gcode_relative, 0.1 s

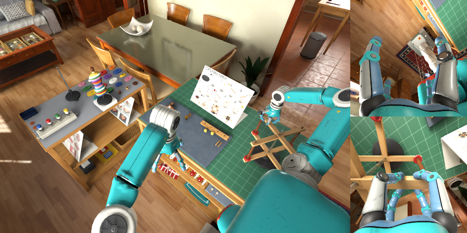R 245 -656 244, 0 -3 -100, 26 -97 3, 31, tips 0 -22 122, 22 0 122, 0 22 122, -23 0 122. L 418 -13 493, 1 0 -100, 0 -100 0, 126, tips 0 73 123, 73 0 123, 0 -73 123, -73 0 123. Base. Camera 148 231 1133, 45 -48 -76, -74 -67 -2

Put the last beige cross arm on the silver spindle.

T1 G91 G1 X0.1 Y-0.9 Z-2.0 A0.3 B0.5 C0.2 S15.6
